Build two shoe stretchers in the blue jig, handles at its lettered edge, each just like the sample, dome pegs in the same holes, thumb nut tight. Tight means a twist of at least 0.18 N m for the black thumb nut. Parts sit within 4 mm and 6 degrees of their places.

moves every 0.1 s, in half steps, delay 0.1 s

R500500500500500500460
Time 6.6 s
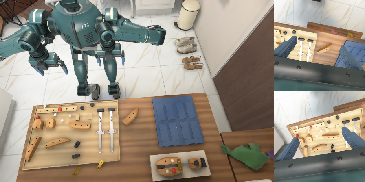C562 R395666362500600499600500505110e329645379 L465668378500600499600500505110e525648409

R493508498498514499460e486492508 L512512505500494500500e513500517
R482522497493536498460e464480521 L533530513500486500500e533500543
R469536494487560498460e441466535 L555552526500478500500e549508571
R459546493484578494460e434466544 L574568533500470500500e558530587
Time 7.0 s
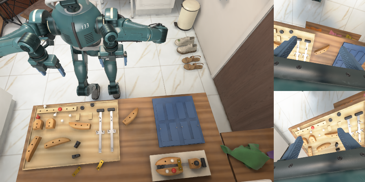C562 R391670362500600494598499482081e323641383 L471674381500600499599500513110e531648417

R452552491483588490460e432488540 L583578537500466500500e558548594
R452554491482592487460e437510533 L585580536502464499500
R454554490481592485464e442520529 L573570531502470499500
R454556490482590480500e444524530 L557554525500476500500
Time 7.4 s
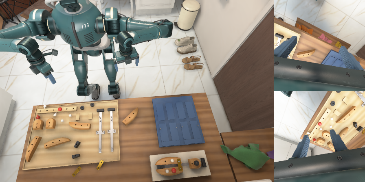C562 R381682360501598480567485427045e310642390 L488690388500600500593500537110e541659437

R452554491483588478500e445528532 L534532515500486500500
R452554491482588474500e448542529 L515514508
R452554491482588472500e449546531
R452554491482588468500e452540537
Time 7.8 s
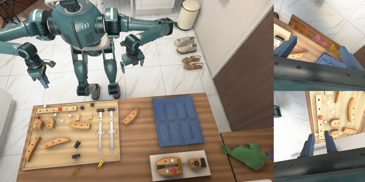C562 R371693357502594466507466406027e298649397 L493695390500600500591500543110e542661443

R452552491484586465500
R454552490483586461500
R454554490484584459500
R452554493484582457500
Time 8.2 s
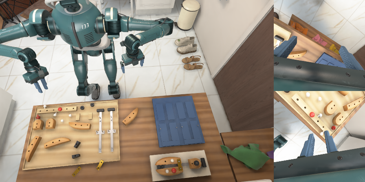C562 R362704355503588453443463426027e289658405 L493695390500600500591500542110e542661443

R452552493484580452500
R452552493484578451500
R454568492484572452500
R459588493485564454500
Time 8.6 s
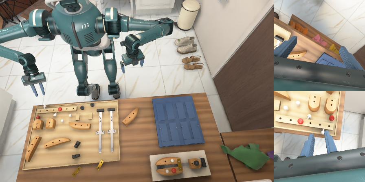C562 R352716353504581442405485473027e282667417 L493694390500600500591500542110e542661443

R472592496490546465500
R485580498495524483500e496520507
R496552499
R500522500
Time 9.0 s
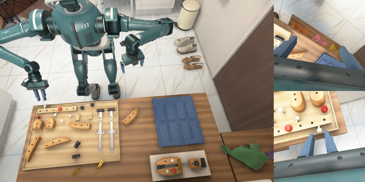C562 R348732353503578437400500494027e280672420 L493694390500600500591500542110e542661443

hold
hold
R499502498
R501512487499500498500
R504522476
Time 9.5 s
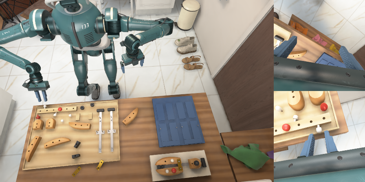C562 R348733352503578437400500494027e281673419 L493694390500600500591500542110e542661443

R504526472498500501500
R504526476
R501524481
R501520483
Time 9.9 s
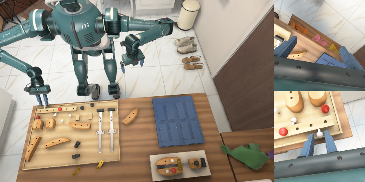C562 R349738347504577436400500494027e283675415 L493694390500600500591500542110e542661443

R501514487
hold
hold
R500500500
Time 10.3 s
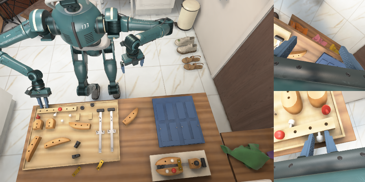C562 R349741345504577436400500494027e284676414 L493694390500600500591500542110e542661443

R500500500500500500473
hold
hold
hold
hold
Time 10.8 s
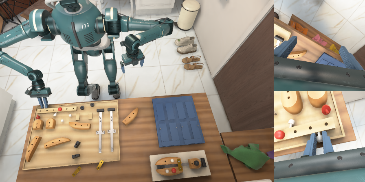C562 R349741345504577436400500494016e284676414 L493694390500600500591500542110e542661443

hold
R499492504502502499500
R498476513508502498500
R498470513516502498500
R499476502528502496500
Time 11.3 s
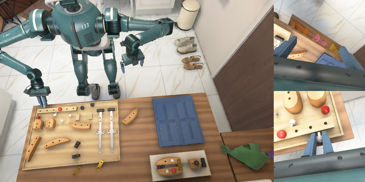C562 R348737347504580441400501495016e283674415 L493694390500600500591500542110e542661443

R502482491536504494500
R502482487538506493500e514478469
R501486489538506493500e519480465
R500492492538504495500e519482465
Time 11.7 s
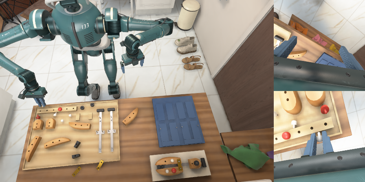C562 R349734345506593463400506500016e286670409 L493694390500600500591500542110e542661443

R500496492538504495500
R500498492538506495500
R502500493538506495500
R501502496539506497500
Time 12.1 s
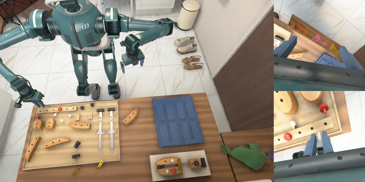C562 R349733343508599490401509505016e291668402 L493694390500600500591500542110e542661442

R500500494539506497500
R500500492539506497500
R500500494537504498500
R500500494537504498500
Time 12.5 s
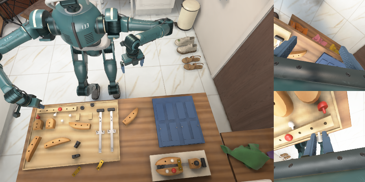C562 R349733342510598518401508511016e299669393 L493694390500600500591500542110e542661442

R500502492537506500500
R500506492537506500500
R500508492537504500500
R499508490538504502500
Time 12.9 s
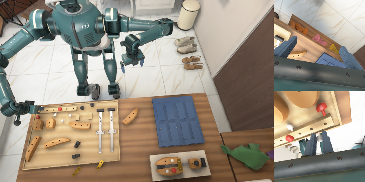C562 R349734340512589543402505517016e311672384 L493694390500600500591500542110e542661442

R499510490536504502500
R500508492532504501500
R499504496521502500500
R499502498
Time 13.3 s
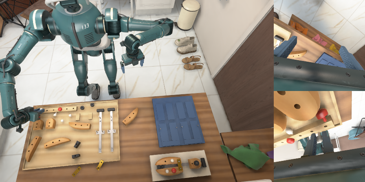C562 R349735339513578562402501520016e327678377 L493694390500600500591500542110e542661442

R499502498502500501500
hold
hold
hold
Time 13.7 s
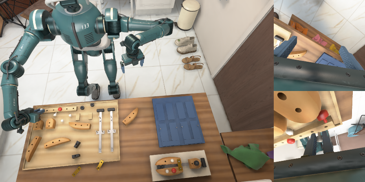C562 R349735339513577563402500520016e329678377 L493694390500600500591500542110e542661442

R499506502
R501512502
R501514502
R500512500
hold
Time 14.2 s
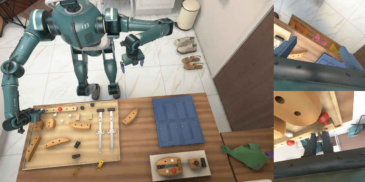C562 R349737339513577563402500520016e329679377 L493694390500600500591500542110e542661442

hold
R500502500500500500514
R500502500500500500512
hold
